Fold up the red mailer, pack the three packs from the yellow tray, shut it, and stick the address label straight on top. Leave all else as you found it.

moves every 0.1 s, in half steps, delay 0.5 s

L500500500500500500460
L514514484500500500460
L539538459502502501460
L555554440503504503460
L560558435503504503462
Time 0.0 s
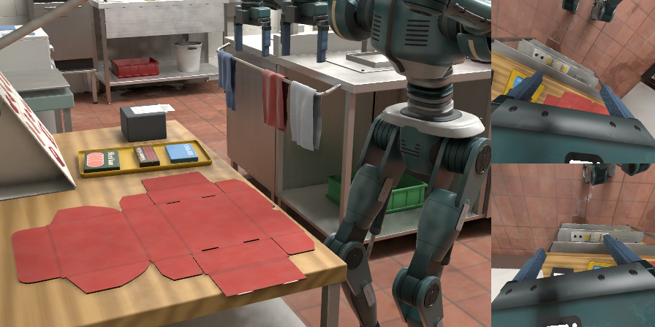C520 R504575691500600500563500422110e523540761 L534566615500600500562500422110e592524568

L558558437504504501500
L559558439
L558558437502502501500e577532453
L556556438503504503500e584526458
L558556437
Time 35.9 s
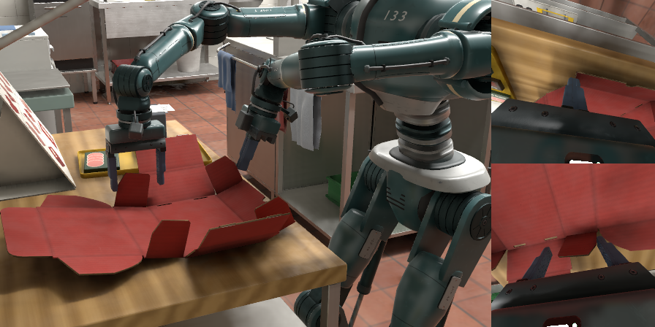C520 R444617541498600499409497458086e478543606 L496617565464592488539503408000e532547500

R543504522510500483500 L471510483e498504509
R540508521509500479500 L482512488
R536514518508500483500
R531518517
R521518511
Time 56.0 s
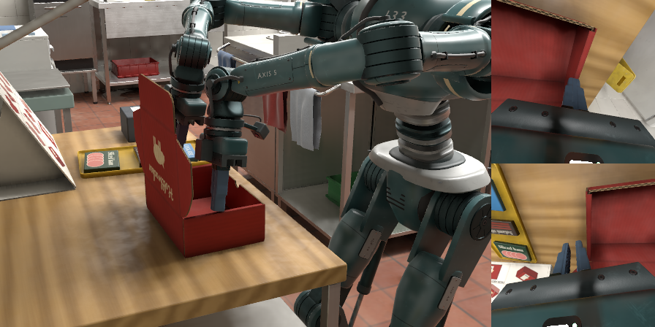C520 R461604559478597506554517418017e477537630 L487611497492597477542482411000e551537468

R427504579504452491533e514502529 L519476470505526526533
R421506568504452491500 L514476467505526526500
R414510559504450491500 L506476466505526526500
R409514548504450493500 L499476463505526526500
R405522539504450493500 L490476463503526528500
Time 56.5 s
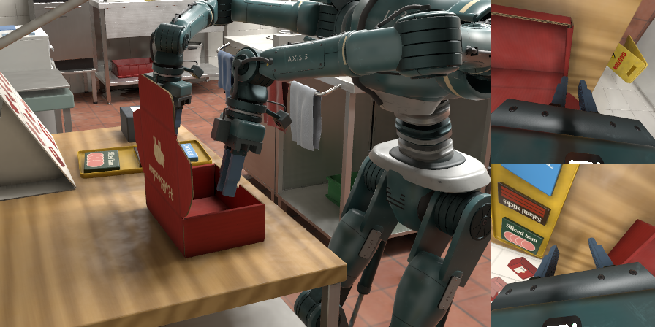C520 R449603585485599500586513451062e484539654 L491602493474595481531490406025e563533457

R410534527504454493500 L485478465503526526500
R421550514503462495500 L477480467504524524500
R442552507503474497500 L479484474503518520500
R469534502502486499500 L488490485501510512500
R487512499 L497496495502504506500
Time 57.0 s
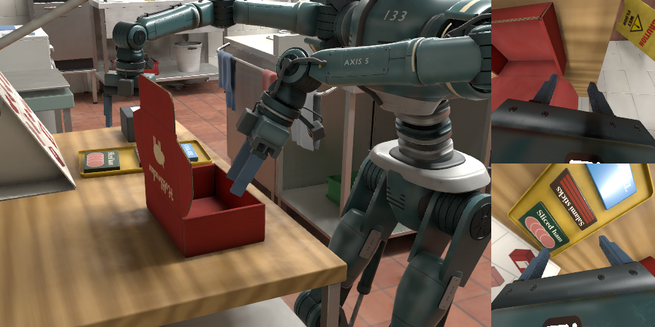C520 R428604602494600499600506493095e484541655 L494595484448585495509499400058e585535447

hold
R499502498
hold
hold
hold
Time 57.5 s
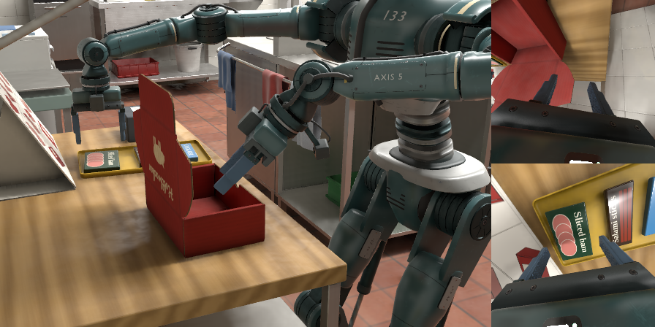C520 R410615607500600500597500522095e478548638 L489590477433574508490502401058e596539444

hold
hold
R502498501
hold
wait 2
R501528502
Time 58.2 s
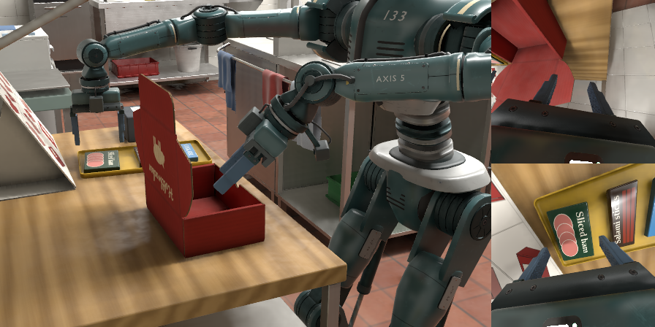C520 R410615607499600500597501523095e478549637 L489590477432573509489502401058e596539444

R499556504
R499564504e498524484
R500552500
R500532500500502500500
R500518500
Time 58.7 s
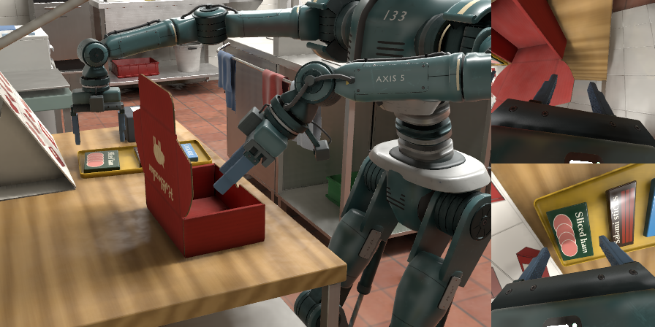C520 R410615607499600500597501523095e478548638 L489590477432573509490502401058e596539444

R500516500499500498497
hold
R504516501501500496497
hold
R507514502503500495497
